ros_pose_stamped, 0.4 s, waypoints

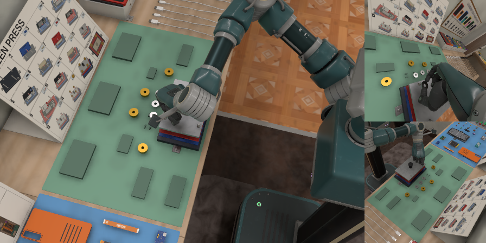R 514 -39 99, 1 0 -100, 72 -69 0, 8, tips 18 30 106, 18 63 108, 6 44 66, -10 42 59, -22 40 54. Base. Camera 351 498 1051, 11 -48 -87, -97 -26 2
pose: {position: {x: 0.5143, y: -0.0389, z: 0.0991}, orientation: {x: 0.920, y: 0.392, z: 0.003, w: 0.001}}
gripper: {position: 0.0083}
thumb: {thumb_x: 0.0175, thumb_y: 0.0299, thumb_z: 0.1061}
index: {index_x: 0.0180, index_y: 0.0629, index_z: 0.1082}
middle: {middle_x: 0.0061, middle_y: 0.0436, middle_z: 0.0661}
ring: {ring_x: -0.0103, ring_y: 0.0418, ring_z: 0.0593}
little: {little_x: -0.0215, little_y: 0.0403, little_z: 0.0537}
base: {forward: 0.0000, left: 0.0000, turn_left: 0.000}

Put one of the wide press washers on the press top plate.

pose: {position: {x: 0.4417, y: -0.0429, z: 0.0917}, orientation: {x: 0.900, y: 0.436, z: -0.002, w: 0.003}}
gripper: {position: 0.0052}
thumb: {thumb_x: 0.0173, thumb_y: 0.0318, thumb_z: 0.1053}
index: {index_x: 0.0178, index_y: 0.0596, index_z: 0.1069}
middle: {middle_x: 0.0061, middle_y: 0.0436, middle_z: 0.0660}
ring: {ring_x: -0.0105, ring_y: 0.0420, ring_z: 0.0592}
little: {little_x: -0.0211, little_y: 0.0402, little_z: 0.0536}
base: {forward: 0.0003, left: 0.0000, turn_left: 0.000}
